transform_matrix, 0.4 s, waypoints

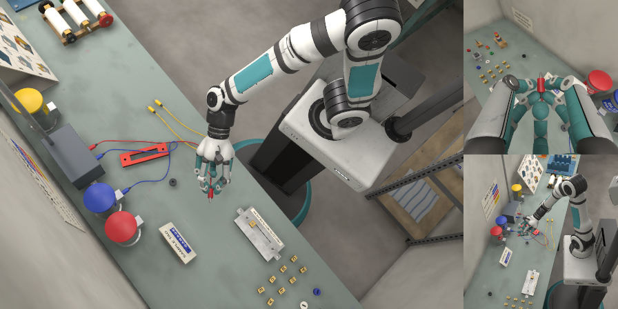R 451 -145 331, 63 45 -63, -6 -78 -63, 21, tips 0 -25 147, 23 -8 146, 8 6 144, 12 -17 93, -7 -5 144. Base. Camera 712 -63 1323, -35 -9 -93, -62 77 16
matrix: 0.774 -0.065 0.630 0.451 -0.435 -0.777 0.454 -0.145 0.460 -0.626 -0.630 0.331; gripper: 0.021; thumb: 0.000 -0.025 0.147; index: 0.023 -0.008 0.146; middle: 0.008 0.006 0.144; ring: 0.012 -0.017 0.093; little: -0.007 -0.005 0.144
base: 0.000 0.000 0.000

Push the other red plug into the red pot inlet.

matrix: 0.502 -0.443 0.743 0.501 -0.743 -0.660 0.109 -0.197 0.442 -0.607 -0.661 0.218; gripper: 0.007; middle: -0.001 -0.001 0.138; little: 0.003 0.001 0.137
